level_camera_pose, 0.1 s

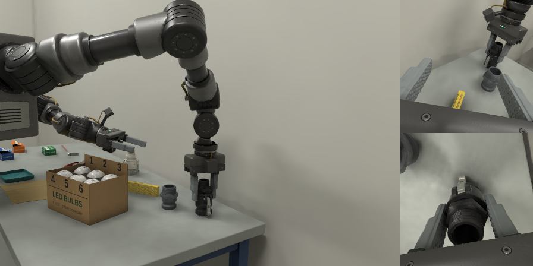R 22 333 973, 0 100 0, 88 0 47, 49. L -203 229 1146, 95 21 -23, -23 0 -97, 89. Camera 390, 0 15 99, 100 -3 0
R506583493500600500588500547049 L449557536595521477477500403089

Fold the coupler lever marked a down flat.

R505583493500600500588500547039 L449557537595521477477500403089
